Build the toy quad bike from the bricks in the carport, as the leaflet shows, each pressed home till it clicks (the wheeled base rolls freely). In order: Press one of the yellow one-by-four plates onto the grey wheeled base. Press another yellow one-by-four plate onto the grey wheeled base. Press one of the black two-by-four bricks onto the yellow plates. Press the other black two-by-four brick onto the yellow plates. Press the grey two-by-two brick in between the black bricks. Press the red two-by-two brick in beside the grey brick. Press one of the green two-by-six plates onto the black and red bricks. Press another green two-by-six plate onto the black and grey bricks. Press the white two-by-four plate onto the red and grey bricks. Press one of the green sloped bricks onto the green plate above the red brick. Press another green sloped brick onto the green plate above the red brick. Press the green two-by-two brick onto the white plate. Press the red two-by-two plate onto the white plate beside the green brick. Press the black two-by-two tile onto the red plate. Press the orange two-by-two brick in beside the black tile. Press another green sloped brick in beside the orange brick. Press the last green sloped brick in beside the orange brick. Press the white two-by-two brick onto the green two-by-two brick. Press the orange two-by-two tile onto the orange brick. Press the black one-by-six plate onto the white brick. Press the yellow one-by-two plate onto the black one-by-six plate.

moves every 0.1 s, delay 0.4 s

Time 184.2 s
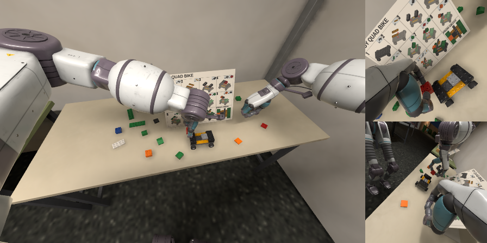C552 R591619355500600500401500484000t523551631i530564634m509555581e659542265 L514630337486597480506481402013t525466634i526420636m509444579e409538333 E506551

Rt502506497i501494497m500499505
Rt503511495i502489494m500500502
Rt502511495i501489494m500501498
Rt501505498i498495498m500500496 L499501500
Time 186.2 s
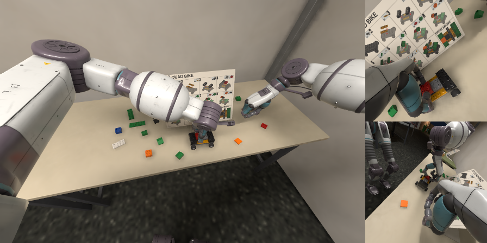C552 R591620356500600500401500484000t523549632i529566635m509556579e660542265 L524640336496598481511482402014t525466634i526420636m509444579e421545337 E506551

Rt501505498i499495498m500500496 L499505500
Rt500499500i495502501 L500504501
Rt500496502i495505503m500500497
Rt500497501m500501500 L500503502
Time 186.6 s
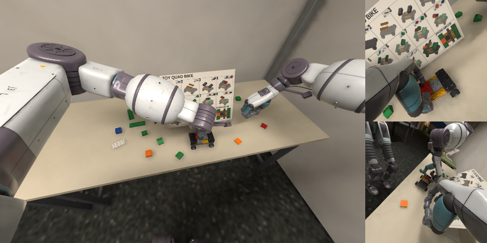C552 R591620356500600500401500484000t523551631i533564633m509555583e659542265 L523641336500598482510482402014t525466634i526420636m509444579e418546336 E506551

Rm500500503 L499503503
Rt501503498i500497498m500500505
Rt502509496i501491495
Rt502513494i500488493m500501500
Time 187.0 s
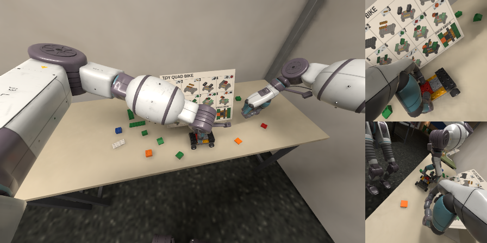C552 R591619356500600500401500484000t523549632i530566635m509555579e660542265 L524642337500598482510482402014t525466634i526420635m509444579e418547336 E506551

Rt501508497i500492496m500500496 L499503500
Rt501503499i499497499
Rt500498501i497502501m500500497 L500503501
Rt500497501i498503501 L500503502
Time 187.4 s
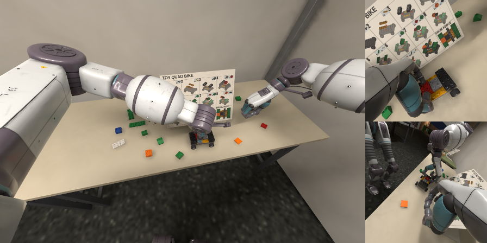C552 R591619356500600500401500484000t524551631i531564634m509555583e660542265 L524642337500598482510482402014t525467634i526421635m509444579e418547336 E506551

Rm500500502 L499503501504499501500
Rt501500500i500500499m500499504 L499503500507499501500
Rt502506497i501494497m500499505 L500503498508500501500
Rt502511494i501489494m500500502 L500503498508500501500
